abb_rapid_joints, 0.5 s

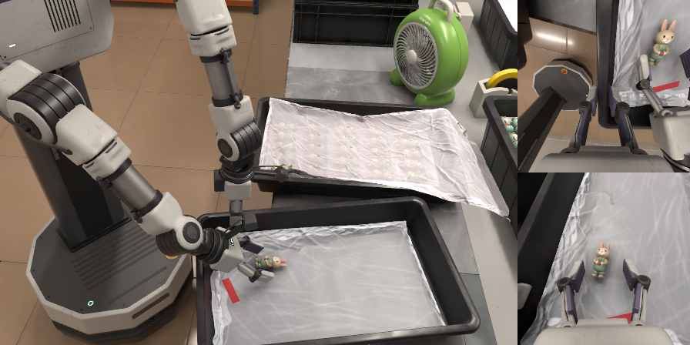R joints 82 -23 43 83 -28 62, 677 141 31, 28 67 -69, 92 -39 0, 64. L joints 109 -11 88 19 -23 -131, 565 158 73, -4 -6 -100, 83 -56 0, 19. Torso joints 720. Camera 1131 -235 890, -55 45 -71, 63 77 0
T_ROB_R: MoveAbsJ [82.0,-22.8,42.6,83.2,-28.3,61.9], vmax, fine, tool0;
T_ROB_R: g_MoveTo 64.0;
T_ROB_L: MoveAbsJ [109.2,-10.9,88.3,18.6,-22.9,-130.8], vmax, fine, tool0;
T_ROB_L: g_MoveTo 19.1;
Set_torso [719.6];

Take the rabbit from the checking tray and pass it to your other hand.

T_ROB_R: MoveAbsJ [80.0,-22.8,39.4,80.3,-27.9,64.6], vmax, fine, tool0;
T_ROB_L: MoveAbsJ [109.0,-10.9,87.9,18.0,-23.2,-130.8], vmax, fine, tool0;
T_ROB_L: g_MoveTo 8.5;
